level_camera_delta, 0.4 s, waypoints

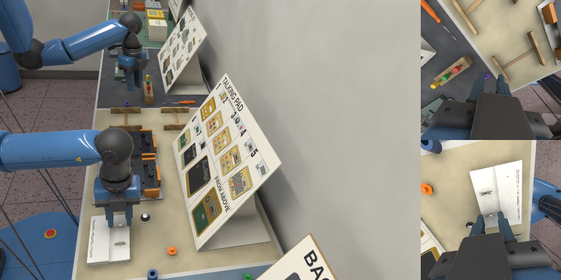R -145 632 515, 0 100 0, -98 0 -21, 31. L -213 562 1068, 3 100 1, -54 3 -84, 28. Base. Camera 667, 7 58 81, 99 -12 0

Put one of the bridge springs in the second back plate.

R500506500500500500469 B500500500
